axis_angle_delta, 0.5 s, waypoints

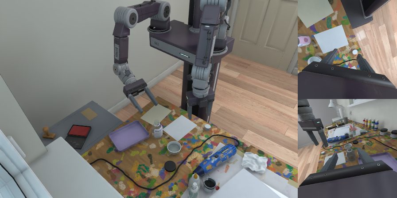R 459 129 131, 13 92 -37, 99 -14 -1, 75. L 314 320 108, -11 -1 -99, -83 56 9, 75. Camera 933 698 817, -49 -58 -65, -73 68 -5

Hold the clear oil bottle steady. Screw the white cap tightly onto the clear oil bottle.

right position: 1.1 3.6 -5.2; rotation: -0.93 0.05 -0.37 4.4
left position: -4.1 3.5 -4.2; rotation: 0.07 -0.14 0.99 41.2
